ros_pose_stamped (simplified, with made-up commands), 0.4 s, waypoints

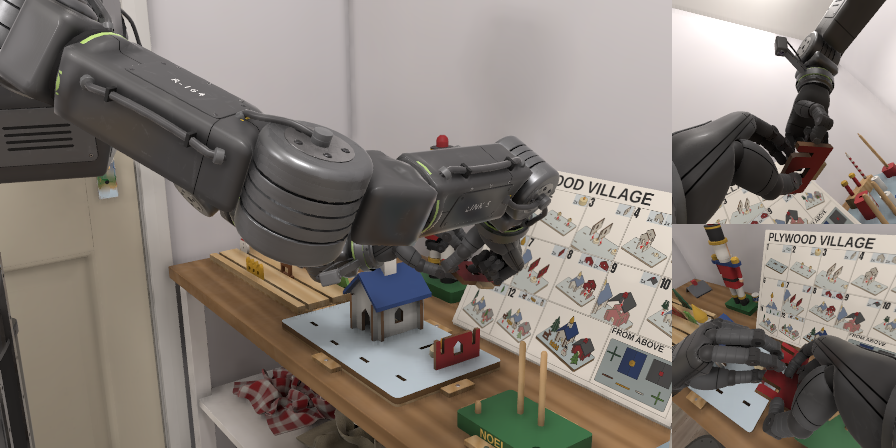R 532 -113 959, -50 43 -75, 83 48 -28, 17, tips 14 19 91, 14 60 92, 5 38 52, -9 36 47, -19 36 43. L 539 -88 965, 71 -54 -45, -41 20 -89, 17, tips 13 -25 104, 20 -54 105, 5 -54 105, -8 -34 56, -18 -32 50. Base. Camera 203 -954 1280, 19 94 -27, 98 -21 -4
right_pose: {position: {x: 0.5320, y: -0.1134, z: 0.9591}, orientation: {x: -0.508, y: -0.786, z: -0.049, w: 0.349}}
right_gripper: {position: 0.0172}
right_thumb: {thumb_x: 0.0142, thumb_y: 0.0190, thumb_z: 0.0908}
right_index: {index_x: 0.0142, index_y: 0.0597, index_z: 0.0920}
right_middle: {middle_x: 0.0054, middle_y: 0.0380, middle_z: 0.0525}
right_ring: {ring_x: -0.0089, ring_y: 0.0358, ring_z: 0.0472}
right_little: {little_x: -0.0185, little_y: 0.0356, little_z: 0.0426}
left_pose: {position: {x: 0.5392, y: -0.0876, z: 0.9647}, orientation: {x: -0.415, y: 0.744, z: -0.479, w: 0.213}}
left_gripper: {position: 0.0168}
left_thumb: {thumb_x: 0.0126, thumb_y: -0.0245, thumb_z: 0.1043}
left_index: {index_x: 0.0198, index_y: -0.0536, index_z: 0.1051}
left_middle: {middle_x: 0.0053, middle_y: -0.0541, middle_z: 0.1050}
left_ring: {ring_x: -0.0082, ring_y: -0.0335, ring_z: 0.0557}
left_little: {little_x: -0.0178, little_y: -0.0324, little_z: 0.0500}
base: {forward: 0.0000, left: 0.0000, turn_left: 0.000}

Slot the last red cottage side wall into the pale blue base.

right_pose: {position: {x: 0.5321, y: -0.1134, z: 0.9592}, orientation: {x: -0.508, y: -0.786, z: -0.049, w: 0.349}}
right_gripper: {position: 0.0020}
right_thumb: {thumb_x: 0.0147, thumb_y: 0.0240, thumb_z: 0.0894}
right_index: {index_x: 0.0148, index_y: 0.0543, index_z: 0.0902}
right_middle: {middle_x: 0.0054, middle_y: 0.0380, middle_z: 0.0524}
right_ring: {ring_x: -0.0090, ring_y: 0.0360, ring_z: 0.0472}
right_little: {little_x: -0.0182, little_y: 0.0356, little_z: 0.0425}
left_pose: {position: {x: 0.5391, y: -0.0876, z: 0.9647}, orientation: {x: -0.415, y: 0.744, z: -0.479, w: 0.213}}
left_gripper: {position: 0.0043}
left_thumb: {thumb_x: 0.0126, thumb_y: -0.0315, thumb_z: 0.1043}
left_index: {index_x: 0.0198, index_y: -0.0481, index_z: 0.1051}
left_middle: {middle_x: 0.0053, middle_y: -0.0477, middle_z: 0.1050}
left_ring: {ring_x: -0.0082, ring_y: -0.0340, ring_z: 0.0555}
left_little: {little_x: -0.0175, little_y: -0.0324, little_z: 0.0501}
